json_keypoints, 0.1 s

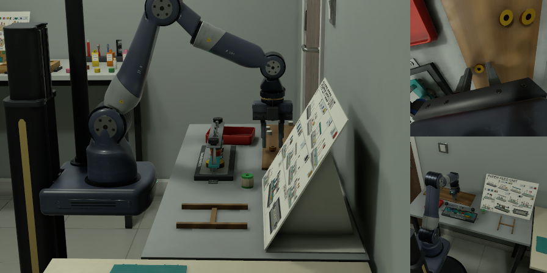R 525 -3 32, 0 0 -100, 100 0 0, 34. Base. Camera 464 -1880 570, -7 96 -27, 100 6 -2
{"arm": {"points": [525.1, -2.6, 152.2, 498.2, -2.5, 32.1, 552.7, -2.7, 32.3]}, "base": [0.0, 0.0, 0.000]}

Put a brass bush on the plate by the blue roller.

{"arm": {"points": [525.6, -2.2, 147.6, 498.9, -2.1, 27.5, 553.3, -2.3, 27.7]}, "base": [0.1, -0.1, 0.000]}
